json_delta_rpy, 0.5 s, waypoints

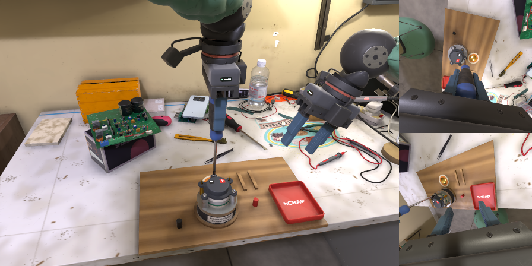R 627 -362 923, 15 39 -91, -33 -84 -42, 60. L 708 -199 991, 0 -1 -100, 91 -41 0, 29. Camera 342 65 1261, 71 -43 -56, -52 -86 1

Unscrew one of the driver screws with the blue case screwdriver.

{"right": {"position": {"x": -0.4, "y": -0.5, "z": 0.4}}, "left": {"position": {"x": -0.8, "y": -0.2, "z": 5.6}, "rotation": {"roll": 0.4, "pitch": 0.1, "yaw": -50.4}, "grip": 0.00}}
